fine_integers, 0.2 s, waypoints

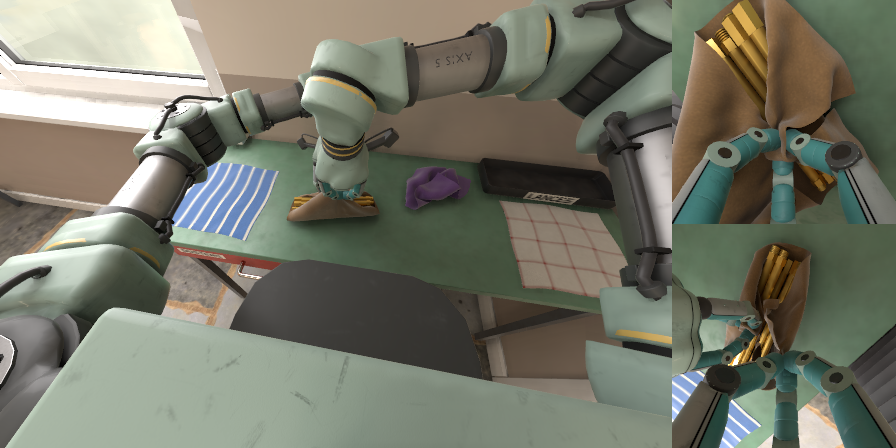R 409 55 896, 26 3 -97, -96 -11 -26, 0, tips 0 -7 147, 7 3 149, -2 4 148. L 480 91 802, -35 -4 -94, 93 11 -35, 0, tips 0 6 147, 7 -6 148, -7 -5 147. Base. Head 10 56. Camera 96 13 1247, 55 10 -83, 17 -99 0
40914,5536,89621,-21935,19528,-2578,0,0,-738,14747,692,268,14901,-224,407,14803,48039,9127,80245,-19162,-21524,3910,22,0,619,14742,697,-567,14758,-747,-529,14673,0,0,0,1727,9759

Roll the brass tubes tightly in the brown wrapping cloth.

40520,5467,89621,-21936,19536,-2567,5245,0,2486,12347,-3360,-1922,10842,3445,-1938,10848,47645,9059,80045,-19083,-21429,3918,4479,0,-2528,12383,-2984,1754,11063,2715,1576,11307,0,-64,-1,1724,9758
